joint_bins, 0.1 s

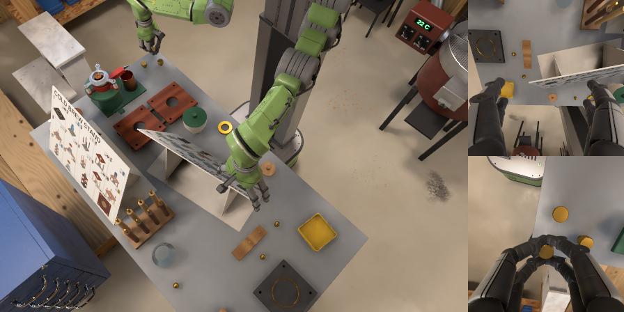R joints 55 -10 11 92 143 114 73, 260 -454 42, 0 1 -100, 97 25 0, 0, tips 19 -3 146, 18 5 147, -18 4 145, -18 -5 145. L joints 18 -9 87 34 121 147 -167, 502 331 314, 0 0 -100, 0 -100 0, 126, tips 18 74 147, 18 -74 147, -18 -74 147, -18 74 147. Torso joints 823. Base. Camera 762 532 1188, -31 -29 -90, -72 70 3

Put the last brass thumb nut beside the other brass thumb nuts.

128 129 126 125 130 124 131 1 128 128 128 128 128 128 128 128 128 128 128 128 128 128 128 128 128 128 128 255 128 128 128 128 128 128 128 128 128 128 128 128 128 128 128 128
